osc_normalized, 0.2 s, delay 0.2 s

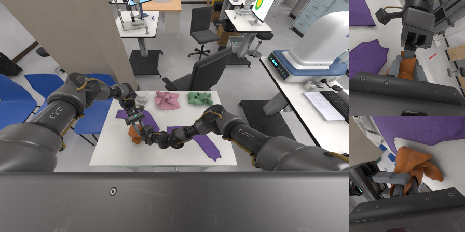R 435 230 868, 43 81 -40, -58 -9 -81, 9. L 423 203 884, -70 -40 -59, -69 58 43, 30. Base. Camera 119 0 1553, 53 0 -85, 0 -100 0

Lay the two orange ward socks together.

[-0.028, -0.051, 0.025, 0.000, 0.000, 0.000, 0.83, 0.000, 0.000, 0.000, 0.000, 0.000, 0.000, 0.48, 0.000, 0.000, 0.000]
